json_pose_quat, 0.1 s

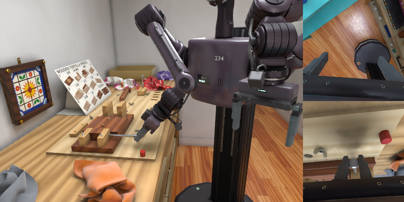R 437 -128 875, 39 -52 -76, 80 60 0, 21. L 413 308 1037, 0 0 -100, 0 -100 0, 110. Base. Camera 906 467 1279, -64 -70 -32, -73 69 -4
{"right": {"position": [0.437, -0.128, 0.875], "rotation": [0.310, 0.420, 0.839, -0.153], "gripper": 0.021}, "left": {"position": [0.413, 0.308, 1.037], "rotation": [0.000, 1.000, 0.000, -0.001], "gripper": 0.110}, "base": [0.000, 0.000, 0.000]}

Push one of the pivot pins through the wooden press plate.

{"right": {"position": [0.439, -0.133, 0.875], "rotation": [0.311, 0.420, 0.839, -0.154], "gripper": 0.000}}
